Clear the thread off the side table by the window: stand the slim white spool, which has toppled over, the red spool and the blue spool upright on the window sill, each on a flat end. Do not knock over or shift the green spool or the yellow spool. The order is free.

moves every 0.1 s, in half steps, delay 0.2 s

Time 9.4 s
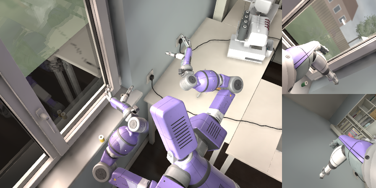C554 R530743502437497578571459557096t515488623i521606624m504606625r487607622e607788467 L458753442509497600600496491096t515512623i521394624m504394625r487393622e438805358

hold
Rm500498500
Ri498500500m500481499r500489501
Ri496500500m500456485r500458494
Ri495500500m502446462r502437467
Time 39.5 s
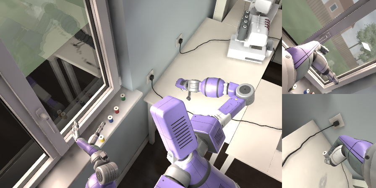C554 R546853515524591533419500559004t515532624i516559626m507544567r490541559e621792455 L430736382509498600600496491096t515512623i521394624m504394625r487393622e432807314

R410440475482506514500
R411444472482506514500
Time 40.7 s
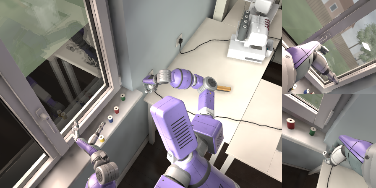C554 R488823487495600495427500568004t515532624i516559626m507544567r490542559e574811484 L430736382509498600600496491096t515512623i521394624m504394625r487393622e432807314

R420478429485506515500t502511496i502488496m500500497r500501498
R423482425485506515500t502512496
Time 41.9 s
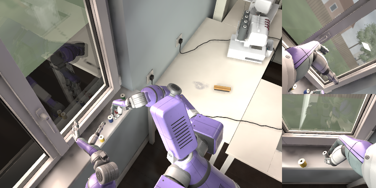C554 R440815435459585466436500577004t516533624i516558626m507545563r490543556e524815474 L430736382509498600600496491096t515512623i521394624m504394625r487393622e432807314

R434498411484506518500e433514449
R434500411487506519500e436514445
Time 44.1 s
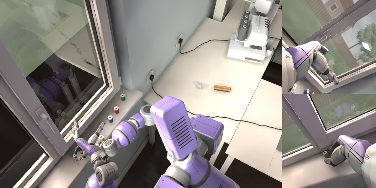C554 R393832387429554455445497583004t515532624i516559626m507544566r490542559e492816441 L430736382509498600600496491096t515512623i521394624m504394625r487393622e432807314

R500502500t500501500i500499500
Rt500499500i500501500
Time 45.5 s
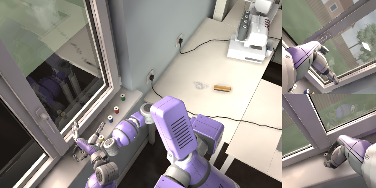C554 R395825388429555456445496583019t515523624i515571625m506543574r490540566e493813443 L430736382509498600600496491096t515512623i521394624m504394625r487393622e432807314

R539420500t500487500i500512500e510452517
R542424496t500488500i500511500e512454517
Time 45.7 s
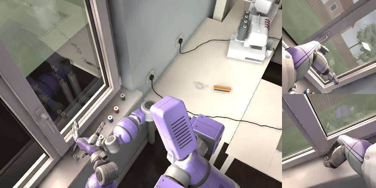C554 R398819388429554456445496584022t515521624i515573625m506543574r490540566e494808444 L430736382509498600600496491096t515512623i521394624m504394625r487393622e432807314

R537436494
R529452496
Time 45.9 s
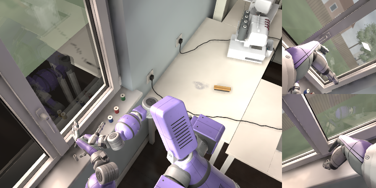C554 R403810388429554456445496584035t515512624i515582625m506543574r490540566e495803446 L430736382509498600600496491096t515512623i521394624m504394625r487393622e432807314

R523466496
R514480498
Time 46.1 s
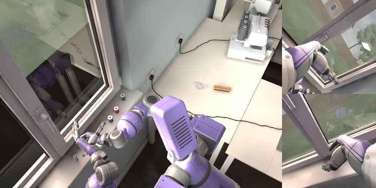C554 R406805387429555456445496584039t515510624i515584625m506543574r490540566e495800447 L430736382509497600600496491096t515512623i521394624m504394625r487393622e432807314

hold
R499498498
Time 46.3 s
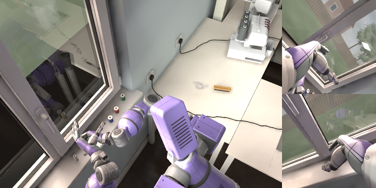C554 R408802387429555456445496584039t515509624i515584625m506543574r490540566e496799447 L430736382509498600600496491096t515512623i521394624m504394625r487393622e432807314

hold
hold
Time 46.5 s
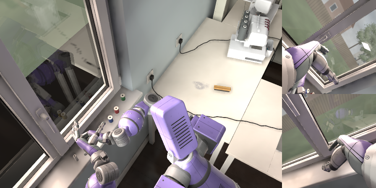C554 R408802387429555456445496584039t515509624i515584625m506543574r490540566e496799447 L430736382509498600600496491096t515512623i521394624m504394625r487393622e432807314

hold
hold
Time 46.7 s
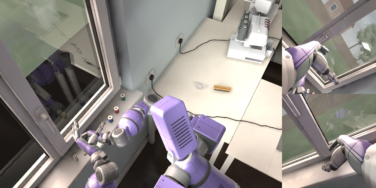C554 R408802387429555456445496584039t515509624i515584625m506543574r490540566e496799447 L430736382509498600600496491096t515512623i521394624m504394625r487393622e432807314

hold
hold
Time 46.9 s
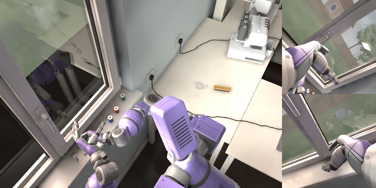C554 R408802387429555456445496583039t515509624i515584625m506543574r490540566e496799447 L430736382509498600600496491096t515512623i521394624m504394625r487393622e432807314

hold
hold
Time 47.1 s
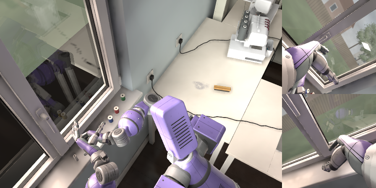C554 R408802387429555456445496583039t515509624i515584625m506543574r490540566e496799447 L430736382509498600600496491096t515512623i521394624m504394625r487393622e432807314

hold
hold
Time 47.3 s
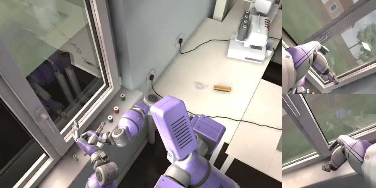C554 R408802387429555456445496583039t515509624i515584625m506543574r490540566e496799447 L430736382509498600600496491096t515512623i521394624m504394625r487393622e432807314

done
